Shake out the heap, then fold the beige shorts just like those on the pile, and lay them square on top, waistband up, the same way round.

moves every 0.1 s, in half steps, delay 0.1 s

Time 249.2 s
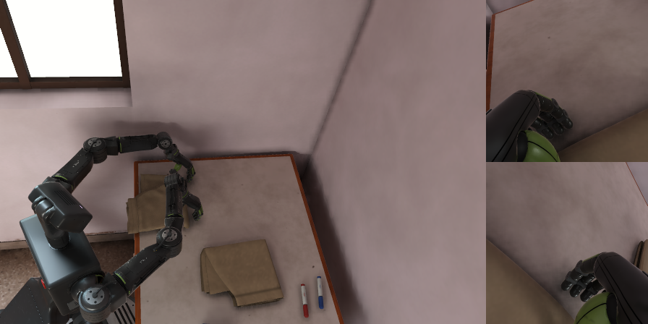C550 R493909504485595473596521520045t515517624i521577625m504577625r487578622l473579609e477850435 L480909551493593464403484480045t515483624i521424625m504423626r488422622l472420609e390855539

R498502496 L498502496
R497504494 L497502494
L497502494
R498502496 L498502496
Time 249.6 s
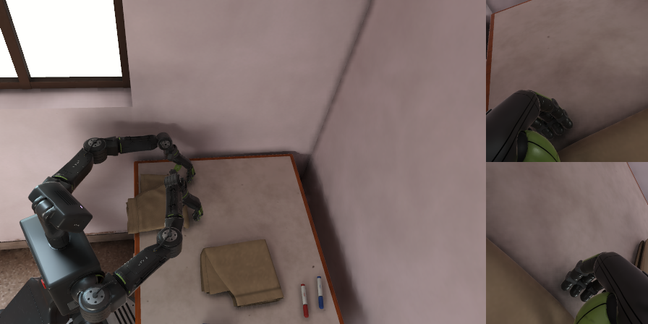C550 R492909503485595473596521520045t515517624i521577625m504577625r487578622l473579609e478850434 L480910551493593464403484480045t515483624i521424625m504423626r488422622l472420609e389855539

R498504496 L498502496
R497504494 L498502496
R497504494 L498502496
R498504496 L500502494
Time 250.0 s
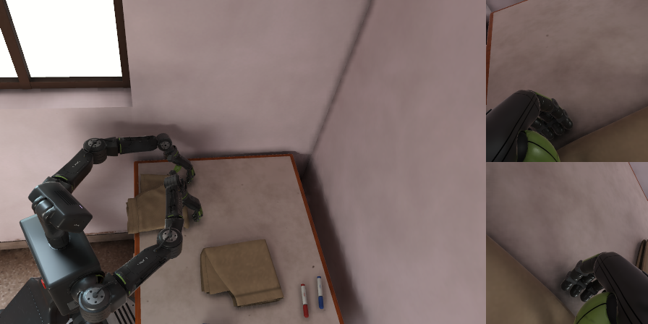C550 R492911503485595473596521520045t515517624i521577625m504577625r487578622l473579609e478851434 L480911551493593464403484480045t515483624i521424625m504423626r488422622l472420609e389855539

R498504496 L498504493
R497504494
hold
hold
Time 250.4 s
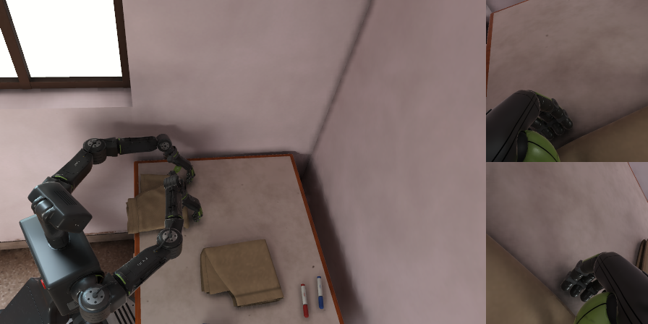C550 R492911503486595473596520520045t515517624i521577625m504577625r487578622l473579609e478851434 L480911550493593464403485480045t515483624i521424625m504423626r488423622l472420609e389856539

L498504496
Ri500501501
hold
Lr499499500
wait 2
L496504496
R497504494500500497500 L496504496500500497500
R497506494500502494500i500502500 L496506496500500494500
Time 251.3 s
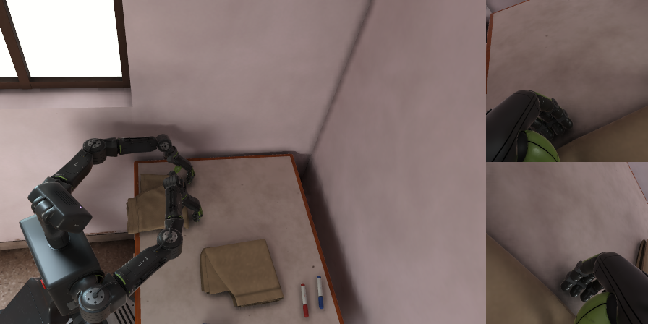C550 R492911503486595473596519520045t515517624i521576626m504577625r487578622l473579609e478851434 L480911550494593464403486480045t515483624i521424625m504423626r487423621l472420609e389856539

R497504494500502494500 L496506496500500494500r500499501
R496504496500500494500 L496506496500500494500
R498504496500500494500 L496506496498500496500
R498504496500500494500 L496504496498500496500
